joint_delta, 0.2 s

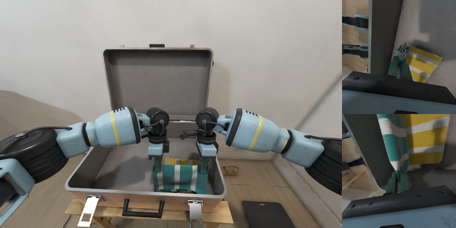R joints 119 27 -85 87 -83 99 -28, 526 -127 160, -33 1 -94, 94 -2 -33, 9. L joints 122 15 -90 77 -80 97 151, 531 54 156, -34 2 -94, 94 -3 -34, 9. Torso joints 185. Base. Head 0 34. Camera 272 0 596, 82 0 -57, 0 -100 0

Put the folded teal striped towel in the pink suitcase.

R491478493439486494460496 L489476493433488497455496 B500500500
